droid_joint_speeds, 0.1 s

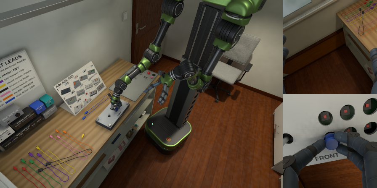R joints -1 18 53 14 -33 159, 618 -195 75, 0 0 -100, -97 -22 0, 13, tips 0 -14 145, 12 16 146, -12 16 146. L joints 0 8 133 34 -98 69, 597 165 522, 85 5 -53, -16 -93 -34, 126, tips 0 75 145, 12 -75 147, -12 -74 146. Torso joints 825. Base. Camera 1092 573 1184, -49 -50 -72, -76 65 7

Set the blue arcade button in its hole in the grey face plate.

[-0.07, 0.23, -0.34, -0.27, -0.09, 0.22, 1.00, 0.000, 0.000, 0.000, 0.000, 0.000, 0.000, 0.000, 0.000, 0.000, 0.00, 0.00, 0.00, 0.00, 0.00, 0.00, 0.00, 0.000, 0.000, 0.000, 0.000, 0.000, 0.000, 0.000, 0.000, 0.000, 0.000, 0.000, 0.000, 0.00]
